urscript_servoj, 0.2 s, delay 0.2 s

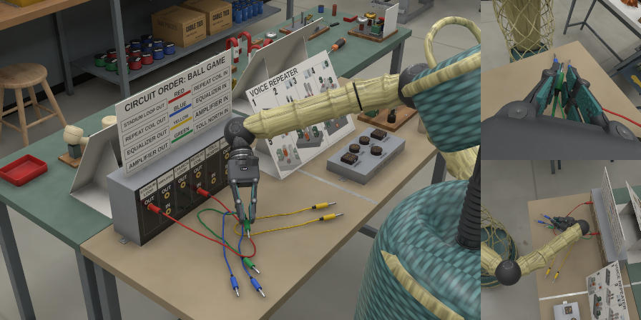R joints 99 38 64 89 -30 -83 69, 680 -104 132, -65 46 -61, 58 81 1, 14. Torso joints 688. Camera -275 743 1139, 63 -55 -55, -66 -75 0
servoj([1.7198, 0.6694, 1.1196, 1.5455, -0.5176, -1.4526, 1.2095])
rq_move(224)
set_torso([0.688])

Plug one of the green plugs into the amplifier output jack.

servoj([1.7388, 0.7568, 1.1239, 1.6347, -0.4752, -1.2109, 1.3968])
rq_move(255)
